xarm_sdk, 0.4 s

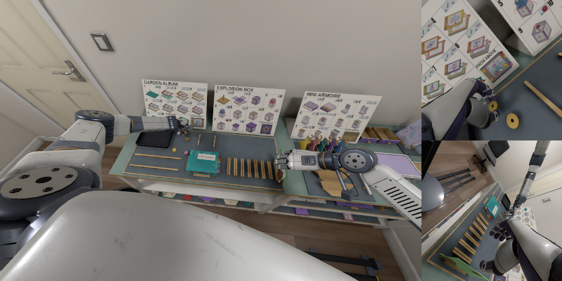R 469 -189 222, 35 7 -93, -25 97 -2, 60, tips 15 9 125, 21 84 125, 4 84 125, -12 85 122, -27 87 109. L 603 393 35, 0 0 -100, -99 -16 0, 18, tips 15 -31 124, 24 -63 125, 6 -65 125, -10 -40 61, -21 -40 55. Base. Head 21 55. Camera 118 26 770, 54 20 -82, 36 -93 0
right.set_servo_cartesian([468.9, -188.9, 221.9, -178.5, 20.9, -164.9])
right.set_gripper_position(530)
right.move_thumb(15.1, 9.3, 124.6)
right.move_index(20.9, 83.9, 125.5)
right.move_middle(3.9, 84.3, 125.5)
right.move_ring(-12.5, 85.1, 121.9)
right.move_little(-27.4, 86.8, 109.4)
left.set_servo_cartesian([603.1, 393.3, 34.6, 179.9, 0.1, -81.0])
left.set_gripper_position(161)
left.move_thumb(14.9, -30.7, 123.9)
left.move_index(24.0, -62.7, 125.2)
left.move_middle(5.8, -64.9, 124.9)
left.move_ring(-9.9, -39.6, 61.0)
left.move_little(-20.9, -40.0, 54.6)
base.move(0.0, 0.0, 0.0)
head.move(20.9, 54.9)

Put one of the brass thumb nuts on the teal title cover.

right.set_servo_cartesian([468.4, -188.6, 222.2, -178.5, 20.9, -164.8])
right.set_gripper_position(525)
right.move_thumb(15.2, 9.4, 124.6)
right.move_index(20.9, 84.2, 125.5)
right.move_middle(3.9, 84.5, 125.5)
right.move_ring(-12.4, 85.4, 121.8)
right.move_little(-27.0, 86.9, 109.3)
left.set_servo_cartesian([569.0, 366.9, 87.3, 180.0, 0.0, -55.2])
left.set_gripper_position(29)
left.move_thumb(16.1, -43.4, 120.3)
left.move_index(22.5, -56.4, 123.6)
left.move_middle(6.0, -59.6, 122.8)
left.move_ring(-9.9, -40.4, 57.8)
left.move_little(-21.0, -40.4, 52.3)
head.move(20.8, 54.9)
